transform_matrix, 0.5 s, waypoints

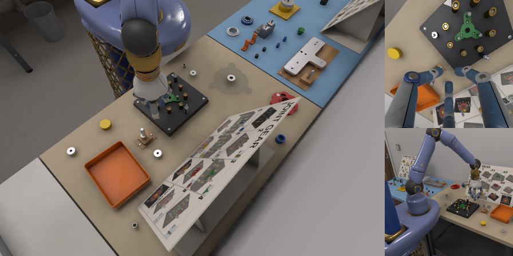R 395 -239 962, -1 0 -100, 92 38 0, 27, tips 0 -22 146, 19 11 146, -19 11 146. Base. Camera 716 -445 1517, -30 36 -88, 73 68 3
matrix: -0.383 0.924 -0.005 0.395 0.924 0.383 0.004 -0.239 0.005 -0.003 -1.000 0.962; gripper: 0.027; thumb: 0.000 -0.022 0.146; index: 0.019 0.011 0.146; middle: -0.019 0.011 0.146
base: 0.000 0.000 0.000

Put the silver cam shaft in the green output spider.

matrix: 0.087 0.996 -0.003 0.406 0.996 -0.087 0.007 -0.308 0.007 -0.003 -1.000 0.964
